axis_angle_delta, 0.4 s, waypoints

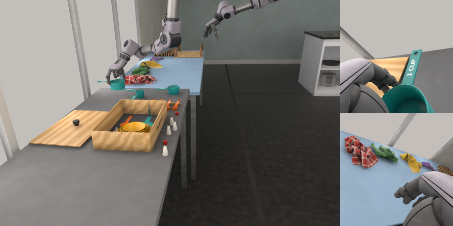R 311 -368 340, 0 0 -100, 100 0 0, 96, tips 15 -12 123, 26 105 124, 5 106 125, -16 106 122, -40 102 103. L 399 389 153, 0 0 -100, -11 -99 0, 85, tips 15 3 124, 25 -97 126, 5 -96 125, -12 -41 58, -27 -38 54. Base. Camera -984 1159 573, 70 -60 -38, -66 -75 -4

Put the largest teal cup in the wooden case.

right position: 0.0 0.0 0.0; rotation: -0.57 -0.80 0.22 0.1
left position: -1.1 -2.3 1.6; rotation: 0.00 0.00 -1.00 17.2; gripper: 7.0; thumb: 0.0 -0.8 0.1; index: 0.0 0.5 0.1; middle: 0.0 0.3 0.0; ring: 0.0 -0.1 -0.1; little: 0.0 -0.1 -0.2
base: 0.0 0.0 0.0
